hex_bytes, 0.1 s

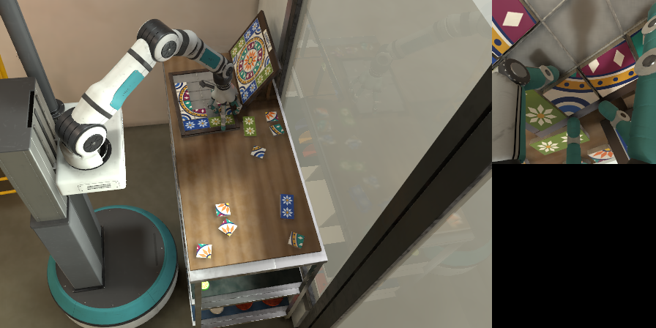R 44 1498 1258, 11 99 2, 97 -11 23, 66, tips 0 -42 146, 106 -34 136, 24 32 147, -24 32 147, -99 -32 140. Base. Camera 1539, 7 83 55, 100 -9 0

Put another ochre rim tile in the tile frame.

8008047D580080080094C8008008008267F27D78008008008008008007A67DF7B9800800800
